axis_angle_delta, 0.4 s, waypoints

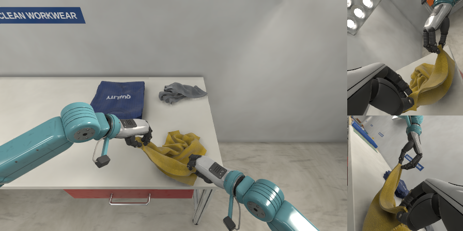R 380 -68 922, 40 31 -86, 59 63 50, 1, tips 16 41 122, 21 57 124, 5 57 124. L 438 106 991, 14 -1 -99, -56 82 -9, 3, tips 15 -39 123, 21 -56 125, 4 -57 125. Base. Head 0 46. Camera 123 0 1446, 70 0 -72, 0 -100 0

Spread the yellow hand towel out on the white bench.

right position: 1.5 -1.8 2.9; rotation: -0.85 0.32 -0.42 8.7; gripper: 0.0; thumb: 0.0 0.8 -0.3; index: 0.0 -0.8 -0.3; middle: -0.1 -0.1 0.0
left position: -0.2 0.0 0.1; rotation: -0.20 -0.85 0.49 5.0; gripper: 0.0; thumb: 0.1 -1.1 -0.4; index: -0.1 0.9 -0.3; middle: 0.0 0.3 -0.1
base: 0.0 0.0 0.0
